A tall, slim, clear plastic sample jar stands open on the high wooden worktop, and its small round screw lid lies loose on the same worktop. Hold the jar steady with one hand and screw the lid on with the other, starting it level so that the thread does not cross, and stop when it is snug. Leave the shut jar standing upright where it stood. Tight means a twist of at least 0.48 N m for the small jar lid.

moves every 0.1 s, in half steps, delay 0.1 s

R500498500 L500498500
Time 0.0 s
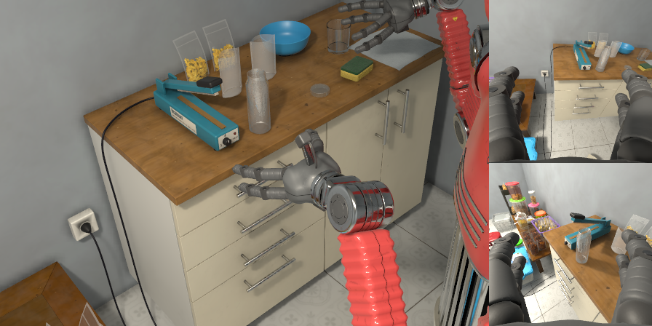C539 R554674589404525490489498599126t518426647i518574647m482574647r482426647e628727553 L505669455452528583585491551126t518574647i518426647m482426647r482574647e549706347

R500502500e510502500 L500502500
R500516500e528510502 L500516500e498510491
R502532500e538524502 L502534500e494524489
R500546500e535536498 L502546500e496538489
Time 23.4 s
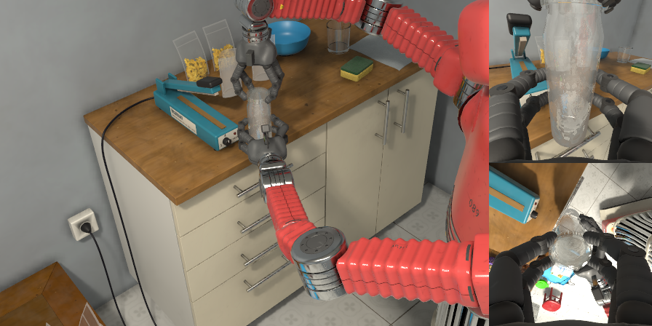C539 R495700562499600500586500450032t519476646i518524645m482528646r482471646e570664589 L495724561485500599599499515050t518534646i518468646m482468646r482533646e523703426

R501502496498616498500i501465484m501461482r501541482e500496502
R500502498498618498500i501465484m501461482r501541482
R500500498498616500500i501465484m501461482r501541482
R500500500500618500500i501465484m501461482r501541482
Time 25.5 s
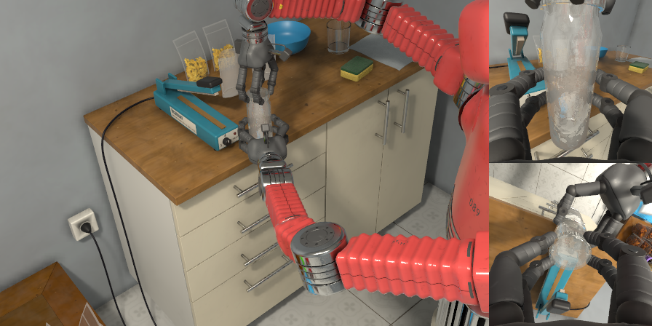C539 R495700561500600499453499412032t519476646i518524645m482528646r482471646e570662589 L495724562486501599599499514052t519533646i518465648m482465647r482533646e523701427

Ri501465485m501460482r501541482 Lt500501500i500501499m500501499
Ri501465485m501460482r501541482 Lt500503500i500499500m500499500r500502499
Ri501465485m501460482r501541482 Lt500507500i500495499m500494500r500507499
Ri501465485m501460482r501541482 Li500494499m500493500r500508500
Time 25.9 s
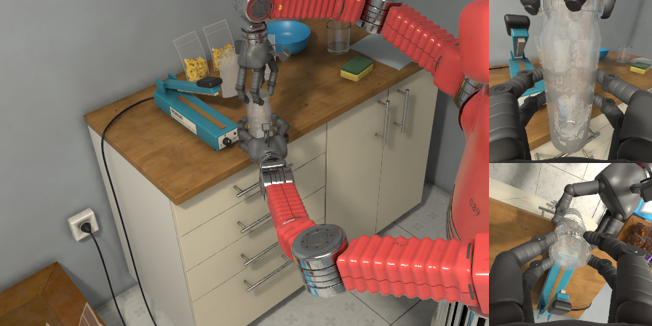C539 R495701561500600499452499412032t519476646i518524645m482528646r482471646e570663589 L495724562485500599599500515057t519536646i518463647m482464646r482535646e523702427

Rt499518493i502473489m502468487r502533487 Lt500504501i500495499m500494500r500506501
Rt499516494i502476491m502471489r502530489 Li500498500m500498500r500502501
Ri502476492m502471490r502531489 Li500500501
Ri502476492m502470489r502531489 L503498497t500502500i500499500m500499500r500501500
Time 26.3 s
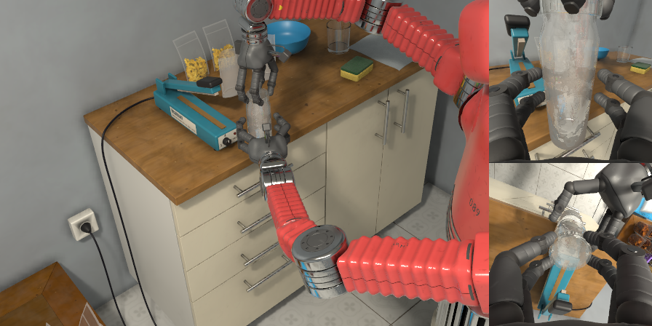C539 R495701562500600500451500413032t519476646i518524645m482529646r482470646e570663589 L495724562485500599599500515069t519542646i518457646m482457646r482542646e524703427

Ri502475491m502470489r502531489 L504498482t500505500i500496500m500496500r500505500
Ri502475491m502470489r502531489 L508498463t500509500i500492500m500492500r500509500e494540452
R502496498i502475491m502470489r502531489 L511498441
R502494500i502475491m502470489r502531489 L514496425
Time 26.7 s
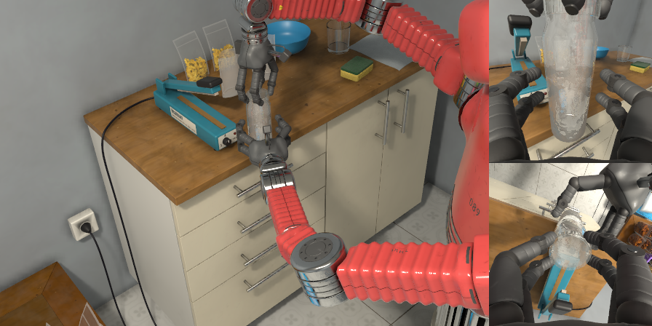C539 R495701562500600500451500413033t519476646i518524646m482529646r482471646e570663589 L496724557485500599599500515081t519548647i518452647m482452647r482548647e523710418

R502484509i502475491m502470489r502531489 L517490414
R502474521i502475491m502470489r502531489 L519488406
R500472545t499516495i502475491m502470489r502531489 L516488409
R497478567i502475491m502470489r502531489 L515486425
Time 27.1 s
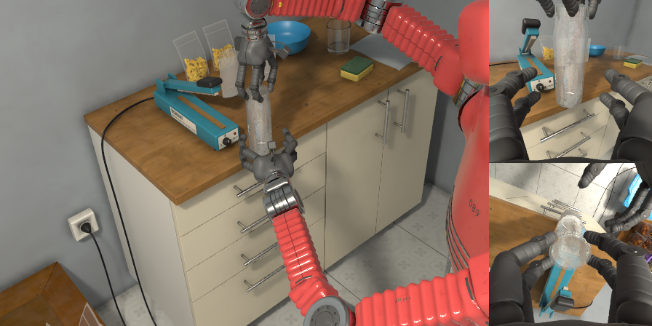C539 R495699564500600499451500413033t519476646i518524646m482529646r482471646e570662589 L498724541485501599599500515086t519551647i518449647m482449647r482551646e530727404

R497490587i502475491m502470489r502531489 L512488445
R497498598i502475491m502470489r502531489 L510490457
R497510596i502475491m502470489r502531489 L507490477
R497520589t499520493i502471488m502466486r502535486
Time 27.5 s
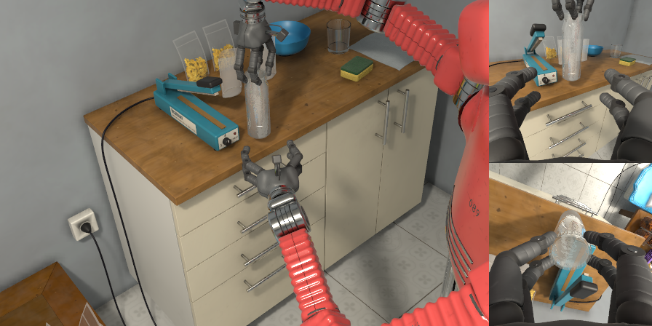C539 R494696580500600499451499413033t519476646i518524646m482529646r482471646e572662590 L500722528484500599599500516086t519551647i518449647m482449646r482551646e533733392

R496530573t499522492i502468486m502463484r502538484e506506501 L502496500
R497534551t499524490i502466484m502461482r502540482e505506505
R500532529t499524490i502464483m501459481r501542481
R502524511t499518493i502472489m502468487r502533487
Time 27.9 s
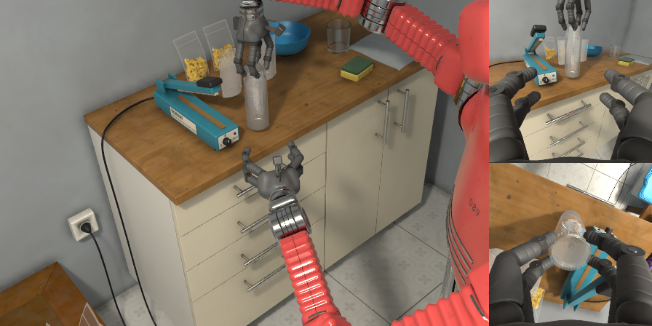C539 R493702596500600499451499413032t519476646i518524646m482529646r482471646e572663590 L500721527485500599599500515086t519551647i518449647m482449646r482551646e533732391

R502512502t499516494i502476491m502471489r502530489
Ri502476491m502470489r502531489
Ri502475491m502470489r502531489 L502498498
Ri502475491m502470489r502531489
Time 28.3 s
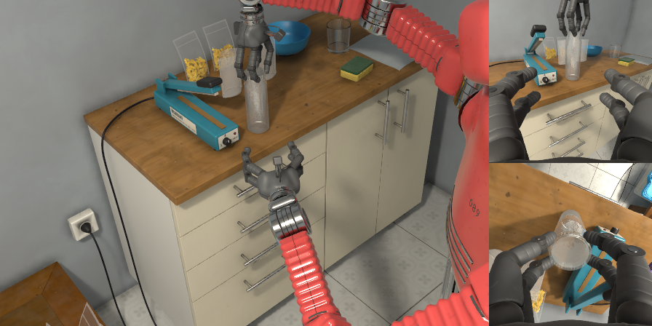C539 R493706597500600500451500413032t519476646i518524646m482529646r482471646e573665591 L500721527485500599599500515086t519551647i518449647m482449646r482551646e533733391

Ri502475491m502470489r502531489
Ri502475491m502470489r502531489
R502498500t499508498i501487497m501484496r501516496
Rt500499500i500499500m500499500r500501500
Ri500501500m500501500r500499500
hold
Rt500500499
Rt500499500i500500499m500501500r500499500
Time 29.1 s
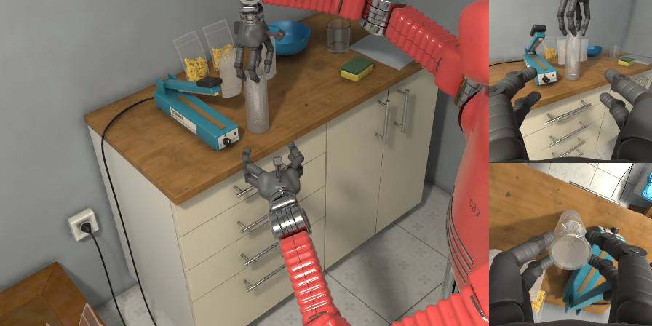C539 R493706597500600500451500413038t519473646i518527646m482531646r482468646e573665591 L500721527485500599599500515086t519551647i518449647m482449646r482551646e533733391

Rt500495500i500504500m500504500r500496500
Rt499489500i500511500m500509500r500491500
Rt499488500i500513500m500510500r500490500
Rt500493500i500508500m500505500r500495500
Rt500498501m500501500r500499500
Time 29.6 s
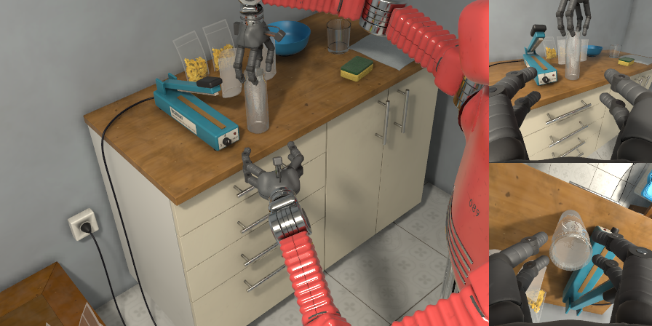C539 R493706597500600500451500413059t518462646i518537646m482540646r482460646e573665591 L500721527485500599599500515086t519551647i518449647m482449646r482551646e533733391

Ri500500501m500498500r500503500
R502488498t500496500i500504500m500503500r500498500
R502472498t500493500i500507500m500506500r500495500
R507454495503500505500
R514440491505500507500
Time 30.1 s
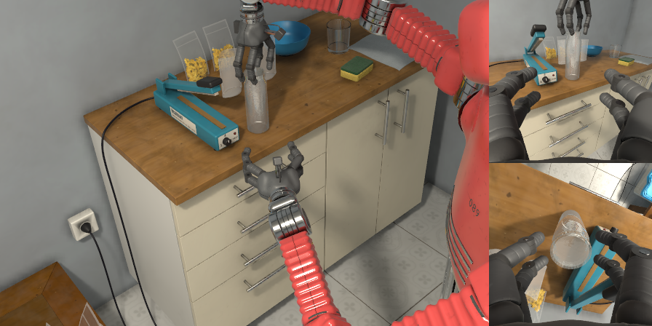C539 R493703597500600500451500413070t518457646i518543646m482543646r482457647e573663591 L500721527485500599599500515086t519551647i518449647m482449646r482551646e533733391

R526432483508500512500
R539428472513500517500r500499500
R551436464518500522500
R556448461519500525500
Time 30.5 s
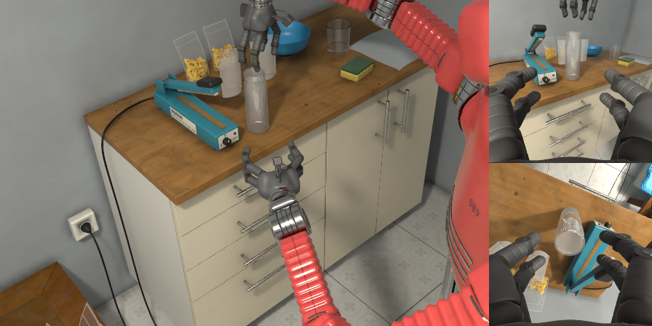C539 R499690593490599507451501413074t518455647i518545646m482545646r482455647e583661595 L500721527485500599599500515086t519551647i518449647m482449646r482551646e533733391

R555462463517500524500
R553472463517500524500
R549480466516500522500
R539486472513500517500
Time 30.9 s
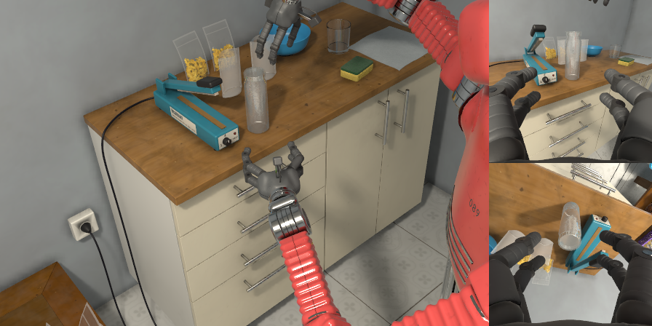C539 R509683585472594521451504413074t518455647i518545646m482545646r482455647e596664598 L500721527485500599599500515086t519551647i518449647m482449646r482551646e533733391

R527490481508500512500
hold
hold
hold
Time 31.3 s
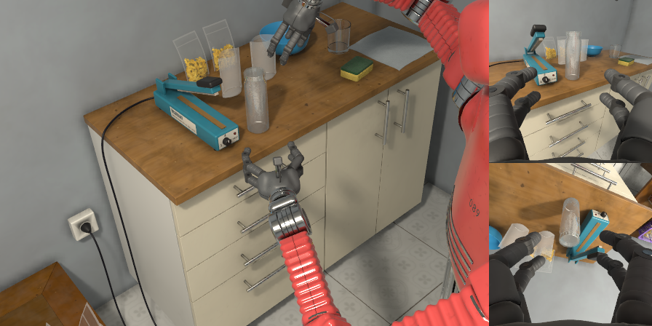C539 R513681582465590525450505414074t518455647i518545646m482545646r482455647e600665599 L500721527485500599599500515086t519551647i518449647m482449646r482551646e533733391

hold
R502498498
hold
hold
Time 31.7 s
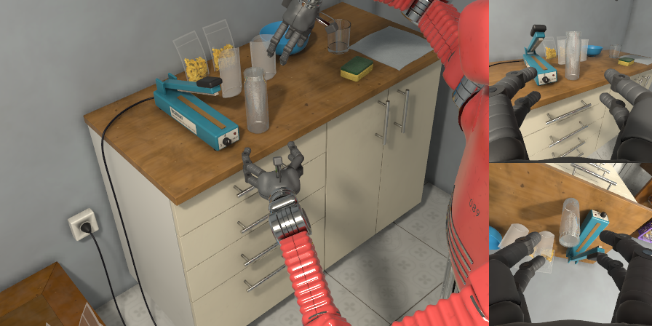C539 R513681582465590525450505413074t518455647i518545646m482545646r482455647e600665599 L500721527485500599599500515086t519551647i518449647m482449646r482551646e533733391

hold
hold
hold
hold
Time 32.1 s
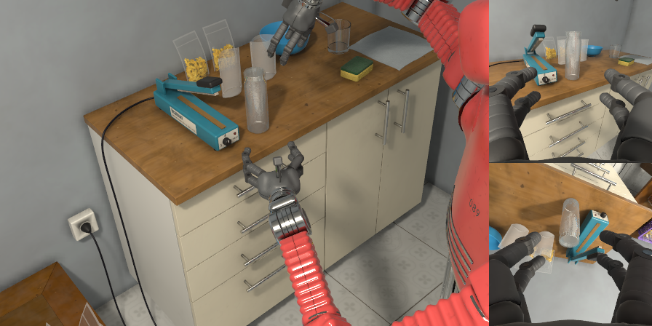C539 R513681582466591525450505413074t518455647i518545646m482545646r482455647e600665599 L500721527485500599599500515086t519551647i518449647m482449646r482551646e533733391

done
